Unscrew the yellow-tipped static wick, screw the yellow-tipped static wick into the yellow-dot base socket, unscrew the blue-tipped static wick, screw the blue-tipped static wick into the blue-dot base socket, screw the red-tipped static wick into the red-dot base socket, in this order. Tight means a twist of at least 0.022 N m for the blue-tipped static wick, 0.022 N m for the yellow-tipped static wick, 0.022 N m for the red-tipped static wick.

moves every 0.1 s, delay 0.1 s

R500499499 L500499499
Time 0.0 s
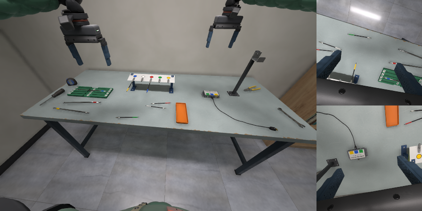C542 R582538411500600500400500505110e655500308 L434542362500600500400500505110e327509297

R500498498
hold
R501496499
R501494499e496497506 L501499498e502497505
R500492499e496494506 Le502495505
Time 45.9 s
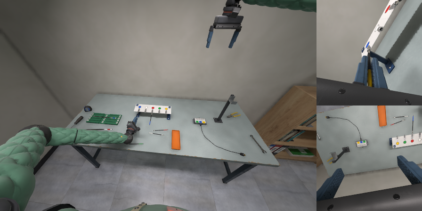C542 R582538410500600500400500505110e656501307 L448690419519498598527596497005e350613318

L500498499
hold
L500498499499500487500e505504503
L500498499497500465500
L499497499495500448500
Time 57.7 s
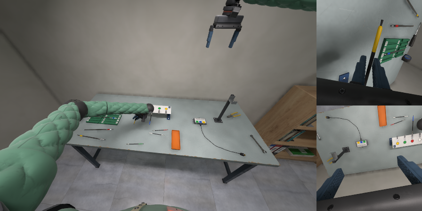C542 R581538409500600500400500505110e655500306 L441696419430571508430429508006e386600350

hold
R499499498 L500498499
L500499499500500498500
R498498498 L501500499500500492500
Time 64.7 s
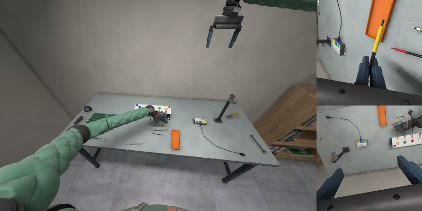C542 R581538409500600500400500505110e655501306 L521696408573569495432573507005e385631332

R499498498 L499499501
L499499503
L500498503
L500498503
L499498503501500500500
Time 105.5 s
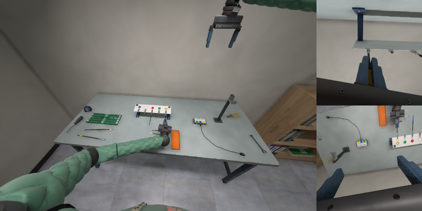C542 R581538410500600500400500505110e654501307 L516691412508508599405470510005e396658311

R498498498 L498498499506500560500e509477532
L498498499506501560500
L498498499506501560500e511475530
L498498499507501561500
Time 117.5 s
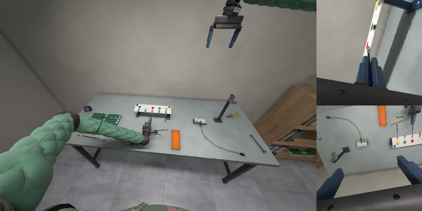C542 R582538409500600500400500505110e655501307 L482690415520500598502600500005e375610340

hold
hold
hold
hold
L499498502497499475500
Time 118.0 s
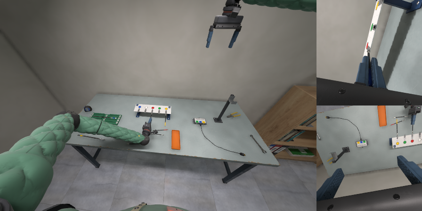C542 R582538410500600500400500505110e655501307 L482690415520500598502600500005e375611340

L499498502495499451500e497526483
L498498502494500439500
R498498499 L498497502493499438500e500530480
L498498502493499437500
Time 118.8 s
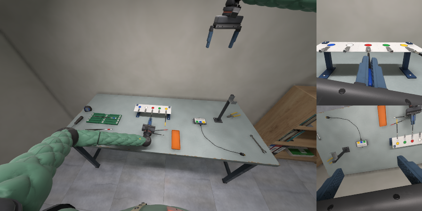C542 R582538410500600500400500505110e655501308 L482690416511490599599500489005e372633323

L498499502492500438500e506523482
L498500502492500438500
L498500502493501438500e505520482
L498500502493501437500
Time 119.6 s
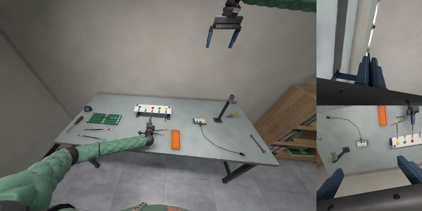C542 R582538410500600500400500505110e655501308 L481691416503502600479402502005e373650305

L499500502493500438500e505517479
L500500502493500438500
L500499502493500436500e507518477
L500499502493500437500
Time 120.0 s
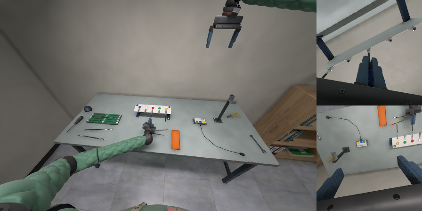C542 R582538410500600500400500505110e655501308 L482691416508507599412454510005e374658294

L500499502493500437500e511519476
L500499502493500438500
L500498502493500442511e516520476
L499499502495500460500
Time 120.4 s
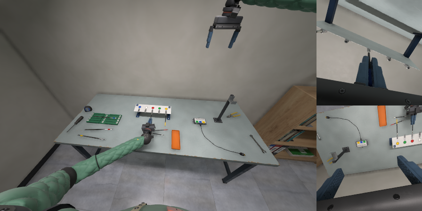C542 R582538411500600500400500505110e655501308 L482691416515507599408539511005e378666282

L499499502
L499499502499500496500
hold
hold
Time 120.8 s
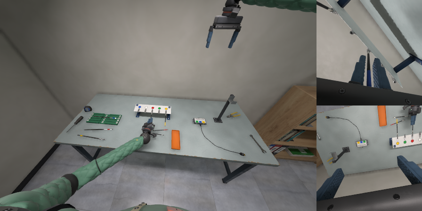C542 R582538410500600500400500505110e655501308 L482691417516507598421560509016e378668279

hold
hold
hold
L499499500503500522500e498491517
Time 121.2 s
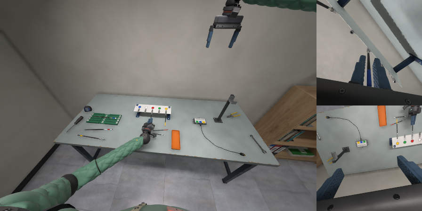C542 R582538410500600500400500505110e655501307 L482691416517507598421560509016e378668279

L499499500505500545500
L498499500506500556500e492480534
L498500499506500557500
L497498500506500557500e496481532
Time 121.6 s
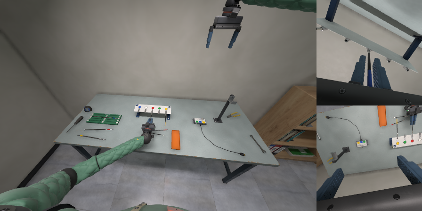C542 R582538410500600500400500505110e655501308 L482691416512508599401504511016e374660290

L498498499506499557500
L498497499506499557500e501482530
L498498498506500557500
L498497500506500557500e502483527
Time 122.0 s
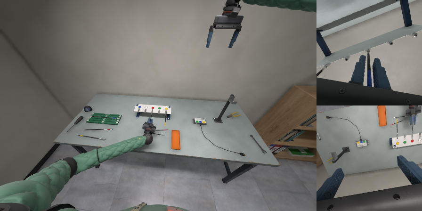C542 R582538410500600500400500505110e655501307 L482691416505506600423437508016e373655298

L499499499505500556500
L499497500506499556500e504483526
L499497499506500556500
L500497499506500557500e504482525
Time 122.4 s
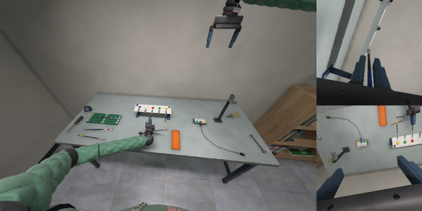C542 R582538410500600500400500505110e655501307 L481690416502499600502400499016e373646310

L500497499506500558500
L500497499506500556500e504482523
L500498499506500556500
L500498499506499557500e504480523
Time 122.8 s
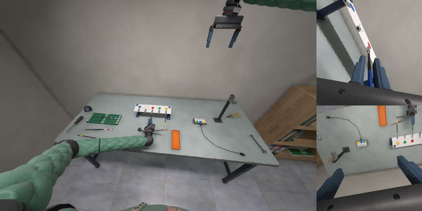C542 R582538410500600500400500505110e655501307 L481690416505494600567426492016e372640316

L500498499506499557500
L500497500506500557500e504477523
L500499499506500557500
L500499499506500557500e505476522
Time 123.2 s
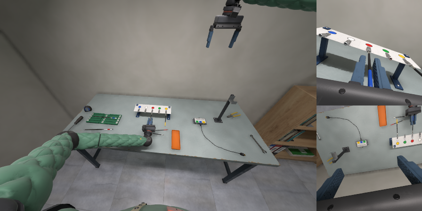C542 R582538410500600500400500505110e655500307 L482690416512491599599509489016e372629326

L501500499506500558500
L501498500505500556500e507474523
L500499499505500553484
L499498499504500535500
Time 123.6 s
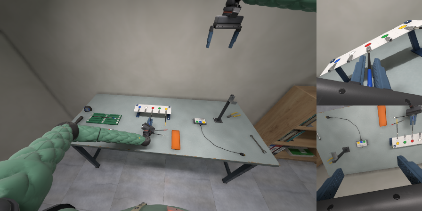C542 R582538409500600500400500505110e655501307 L482690416518494598562578493016e373619334

L499499499
hold
L499498499499500496500
L499498499497500475500e503512495
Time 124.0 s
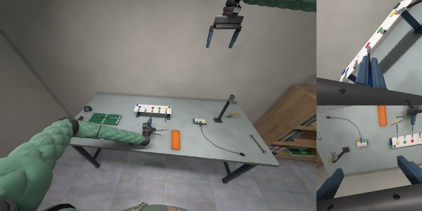C542 R582538409500600500400500505110e655501307 L482690416519496598544590495005e373617335

L499498499495500453500
L498497499494500441500e502530481
L498497499493500438500
L498498499493500437500e504528480
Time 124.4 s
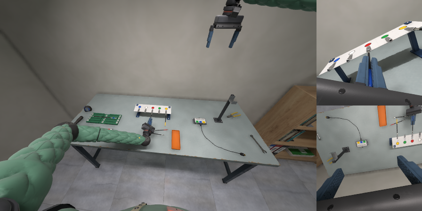C542 R582538409500600500400500505110e655500307 L482690416515492599589544490005e372627327

L497498499494500439500
L497498499493500438500e505525482
L497499499493500438500
L497499499493500439500e505522482
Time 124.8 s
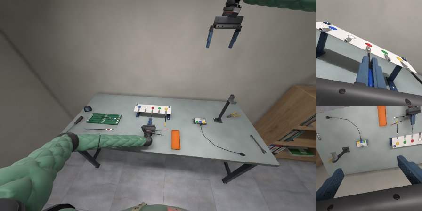C542 R582538410500600500400500505110e655501307 L482690416507492599590458490005e372638319

L497499499493500438500
L498500499493500438500e505520482
L498500499494500439500
L498500499494500439500e504518481
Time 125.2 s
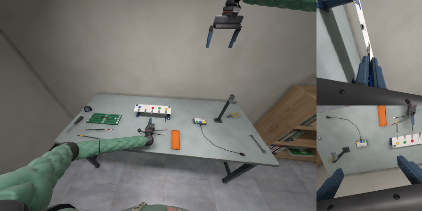C542 R581538410500600500400500505110e655501307 L481690416503497600535406496005e373644312

L498500499494500438500
L498500499494500437500e504518479
L499500499494500438500
L499500499494500439500e504517478
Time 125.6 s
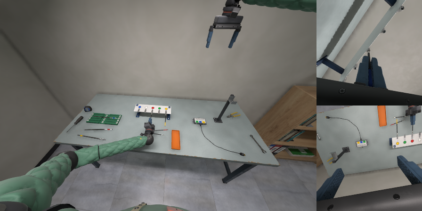C542 R582538410500600500400500505110e655501308 L481691416504505600441420506005e373654300

L499500499494500438500
L499500499494500438500e508519476
L500500499494500438500
L500499499494500440500e513520474
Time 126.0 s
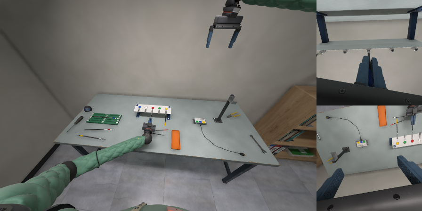C542 R582538410500600500400500505110e655501308 L482691416511508599401496511005e375661289

L500499499494500441500
L500499499494500441500e520522472
L500499499494500443511
L499499499496500461500e519516482
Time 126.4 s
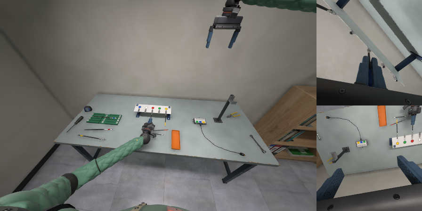C542 R582538410500600500400500505110e655501308 L482691417518505598432572508005e381670276

L499499499498499482500
hold
hold
hold
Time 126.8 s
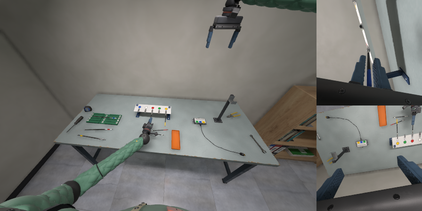C542 R582538410500600500400500505110e655501308 L482691416518504598452588505016e383672273

hold
hold
hold
L500499499503500523500e493491519
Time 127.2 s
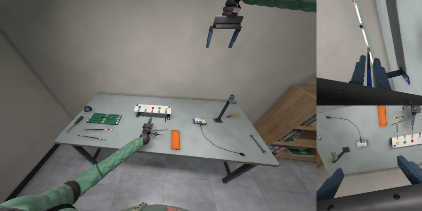C542 R582538410500600500400500505110e655501308 L482691416518504598452588505016e383672273

L499499500505500547500
L497499501506500559500e483477537
L498500499506500560500
L497499499506500562500e490476537
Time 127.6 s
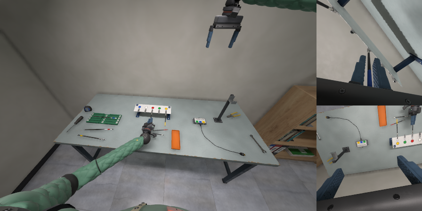C542 R581538410500600500400500505110e655501308 L482691416514507599409541510016e376664285

L499499498506500561500
L498497500506500561500e497480534
L499498499506500562500
L497497500506500562500e501481531
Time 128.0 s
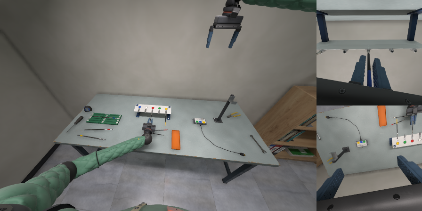C542 R582538410500600500400500505110e655501307 L482691416508507599407466510016e374658294

L498498499506500560500
L498497500507500562500e504481529
L499498499506500561500
L499497499507499562500e504481528
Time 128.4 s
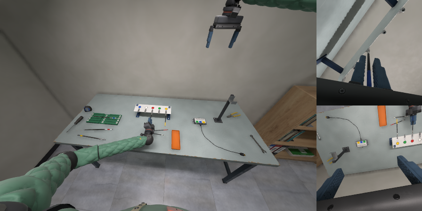C542 R582538410500600500400500505110e655501307 L481691416503501600479402502016e372648307

L500498498506499560500
L500497499506500560500e504481526
L500497500506500562500
L500497500507500562500e504478525
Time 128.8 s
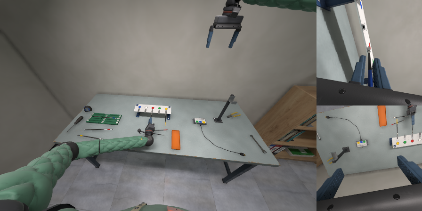C542 R582538410500600500400500505110e655501307 L481690416504495600560421493016e372640316

L500498499507500562500
L500498499507500561500e504477524
L501499499506500561500
L501498499506500561500e504475524
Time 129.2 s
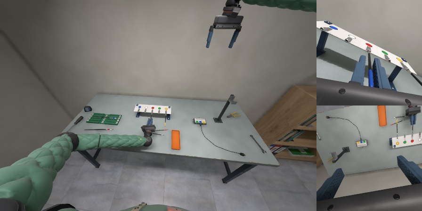C542 R582538410500600500400500505110e655501307 L482690416510491599599488489016e372633323

L501499499506500562500
L500499499506500561500e507473524
L500499499506500558484
L499499499504500539500
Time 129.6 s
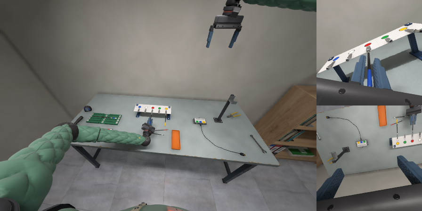C542 R582538409500600500400500505110e655500307 L482690415518494598564576493016e373619334

L499499499502500516500
L499499499
L499498499500500497500e506501503
L499498499497500477500e504511496
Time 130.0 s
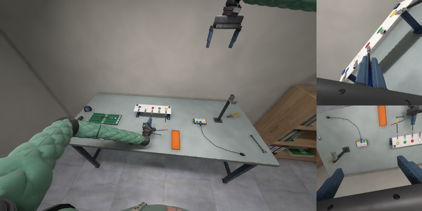C542 R582538409500600500400500505110e655501307 L482690416519496598544590495005e373617335

L499498499495500454500
L498498499494500441500e501531480
L497498499493500439500
L497498499493500437500e504528481
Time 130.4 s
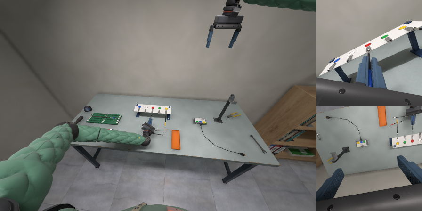C542 R582538409500600500400500505110e655501307 L482690416515492598589545490005e372627328

L497498499493500438500
L498499499493500438500e505525481
L497499499494500439500
L497499499493500438500e505523481
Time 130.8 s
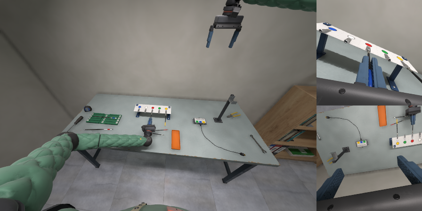C542 R582538410500600500400500505110e655501307 L482690416507491599591459490005e372637319

L497500499493500439500
L498500499494500439500e505520482
L498500499494500439500
L498500499493500438500e504519480
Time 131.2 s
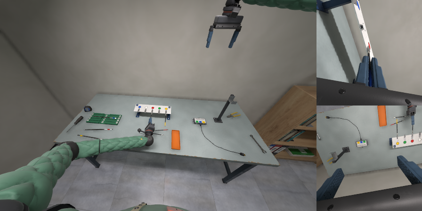C542 R582538410500600500400500505110e655501307 L481690416502497600526403497005e373646310

L498500499494500439500
L499500499494500438500e504518480
L499500499494500438500
L499500499494500439500e504517478
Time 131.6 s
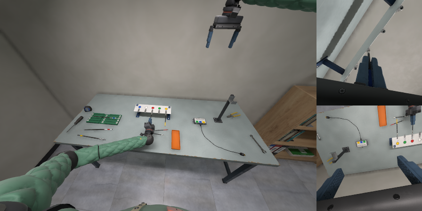C542 R582538410500600500400500505110e655501308 L481691416504505600442419506005e373653300

L499500499494500438500
L500499499493500438500e507519476
L500499499494500438500e510520475
L500499499494500438500
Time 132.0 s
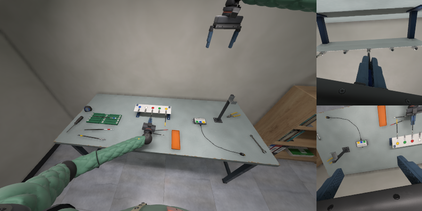C542 R582538410500600500400500505110e655501308 L482691416511509599401494511005e374661289

L500499499493500439500e517522471
L500498499494500441500e519522473
L500498499494500443511
L499498499495500459500e519517480
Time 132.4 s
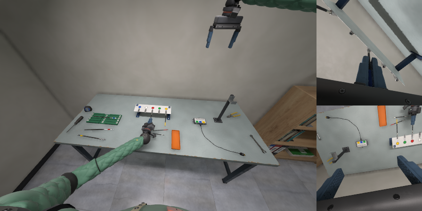C542 R582538410500600500400500505110e655501308 L482691416517506598424564509005e379668280

L499499499498500481500
L499499499
hold
R498498498
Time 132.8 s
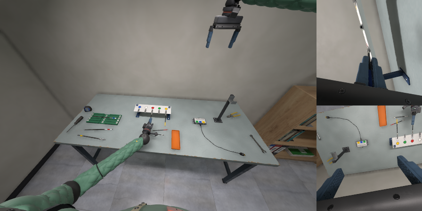C542 R582538410500600500400500505110e655501308 L482691416519504598452588506005e383672273

L500499499500500500500
L500498498
R499498498
hold
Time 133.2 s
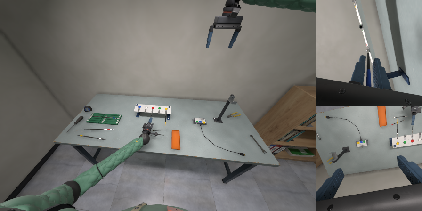C542 R582538410500600500400500505110e655501307 L482691416519504598452588506016e383672273

hold
L499499500503500523500e493490519
L498499500505500547500
L497499500506500559500e483476538
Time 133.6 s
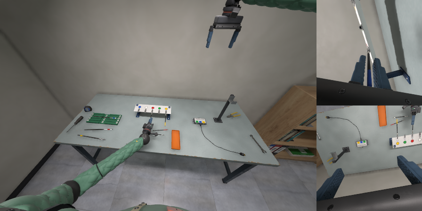C542 R582538410500600500400500505110e655501308 L482691416518505598435576508016e379668278

L498500499506500561500e487477538
L498499500506500562500e491477537
L498499499506500562500e495479535
L498498499507500562500
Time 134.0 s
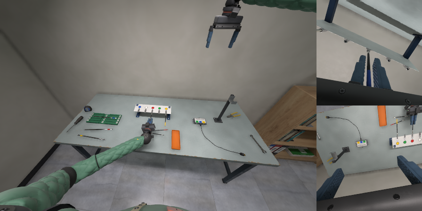C542 R582538410500600500400500505110e655501307 L482691416511509599401498511016e374659291

L498498499507500561500e500482531
L498497499506500561500
L498497500506499562500e503482530
L498498499506499562500
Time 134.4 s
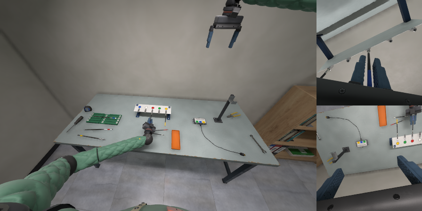C542 R582538410500600500400500505110e655501307 L481691416505505600438422507016e372652302

L499497500507500561500e504482528
L499497499506500562500
L500497499506500560500e504481526
L500498499506500561500
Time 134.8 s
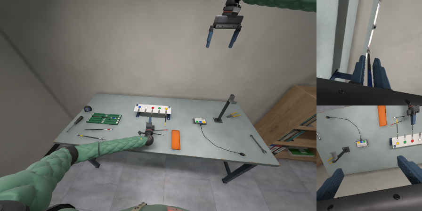C542 R582538410500600500400500505110e655501307 L481690416503498600521402498016e373644312

L500497500507500562500e504479525
L500498499507500562500
L500497499506500561500e504478524
L500498499506500560500
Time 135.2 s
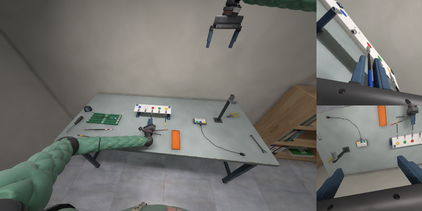C542 R582538410500600500400500505110e655501307 L481690416507492599589455490016e372635321

L501498499507500561500e504475525
L501500499507500562500
L501498499507500563500e506473525
L500499499506500561500
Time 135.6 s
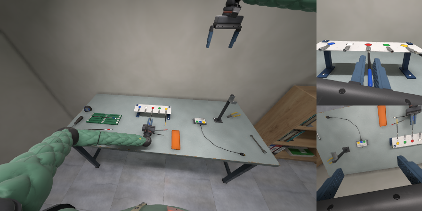C542 R582538410500600500400500505110e655501307 L482690416514491599595531489016e373627328

L500499499506500559484e508472524
L499500499504499540500
hold
L499499499500500503500
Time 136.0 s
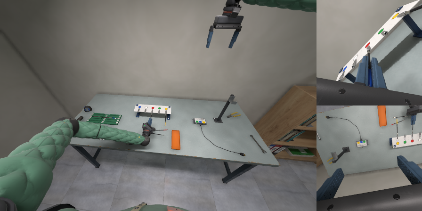C542 R582538410500600500400500505110e655501307 L482690415519495598545589495005e374617336

L499498499499500497500
L499498499497499478500
L499498500495499455500e502524486
L498498500494500441500
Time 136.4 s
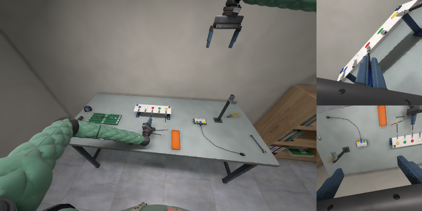C542 R582538410500600500400500505110e655501307 L482690415519495598554584494005e373618334

L498498500493500438500e503529481
L498498500493500438500
L498498500493500438500e504526481
L497498500493500439500
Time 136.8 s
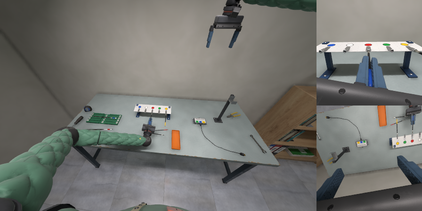C542 R582538410500600500400500505110e655501307 L482690416511490599599501489005e373633323

L497499500493500439500e505523482
L497499500493500438500
R498498498 L498499500493500439500e504520482
L498500500493500439500
